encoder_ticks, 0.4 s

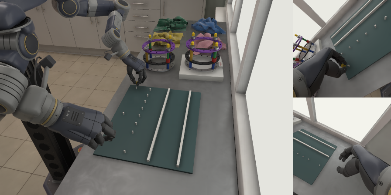R joints 95 63 -48 98 85 -95 3, 378 -453 231, 3 34 -94, 100 -9 0, 24, tips 15 27 125, 24 66 125, 7 67 125, -10 40 66, -22 39 60. L joints 39 72 -111 119 27 -72 79, 405 61 40, 0 0 -100, -97 26 0, 5, tips 15 -36 124, 24 -54 125, 6 -58 125, -10 -40 62, -20 -39 56. Torso joints 653. Base. Camera 548 -823 641, -9 78 -62, 100 8 -4
3134,2761,1502,3159,3014,961,2077,24,15,27,125,24,66,125,7,67,125,-10,40,66,-22,39,60,2493,2862,789,3404,2355,1232,2944,5,15,-36,124,24,-54,125,6,-58,125,-10,-40,62,-20,-39,56,653,0,0,2048

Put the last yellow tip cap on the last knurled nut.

3134,2761,1502,3160,3015,961,2078,24,15,27,124,24,67,125,6,67,125,-10,40,66,-21,39,60,2554,2964,923,3476,2516,1157,2923,0,16,-44,121,23,-49,123,6,-53,123,-10,-41,58,-21,-40,53,653,0,0,2048
